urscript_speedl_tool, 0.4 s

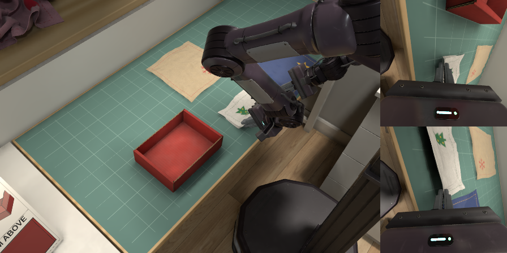R 348 953 906, -66 73 17, -49 -59 64, 2. L 214 954 757, -47 77 43, -58 -64 51, 2. Base. Camera 979, 2 79 61, 100 -3 0

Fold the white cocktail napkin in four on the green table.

speedl(in_tool([-0.001, -0.012, 0.000, -0.03, 0.03, 0.01]), a=5) # right
rq_move(248) # right
speedl(in_tool([0.003, -0.012, -0.002, -0.04, 0.00, 0.00]), a=5) # left
rq_move(255) # left
set_base([0.000, 0.000, 0.000])
